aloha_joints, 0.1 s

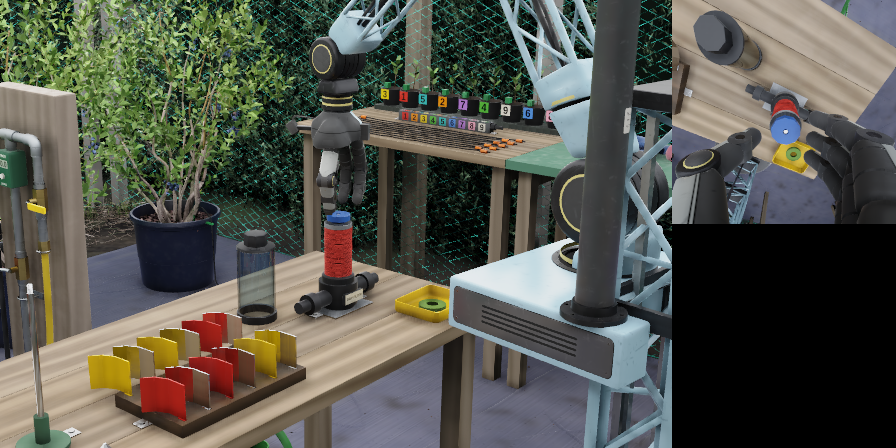R joints -2 24 0 109 0 47 61, 666 21 232, 0 0 -100, 51 -86 0, 60, tips 0 -43 176, 30 40 178, 0 40 178, -30 41 178. Torso joints 512. Camera -770 1302 745, 72 -64 -28, -66 -75 0
[-0.032, 0.413, 0.003, 1.910, -0.001, 0.818, 1.069, 0.39, 0.000, -0.043, 0.176, 0.030, 0.040, 0.178, 0.000, 0.040, 0.178, -0.030, 0.041, 0.178, 0.512]

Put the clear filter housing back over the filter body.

[0.027, 0.415, 0.090, 1.896, -0.045, 0.837, 0.737, 0.39, 0.000, -0.043, 0.176, 0.030, 0.040, 0.178, 0.000, 0.040, 0.178, -0.030, 0.040, 0.178, 0.512]
